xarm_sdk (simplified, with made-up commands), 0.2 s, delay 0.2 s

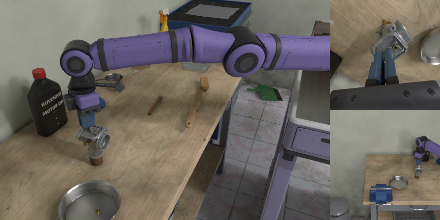R 722 -810 150, 2 -2 -100, 52 85 -1, 5. Camera 1234 -332 622, -76 -35 -55, -42 91 -1
arm.set_servo_cartesian([722.0, -809.7, 150.3, -179.6, 1.9, 148.5])
arm.set_gripper_position(42)

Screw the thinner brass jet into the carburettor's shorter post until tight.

arm.set_servo_cartesian([721.4, -809.7, 150.6, -180.1, 2.0, 141.0])
arm.set_gripper_position(55)
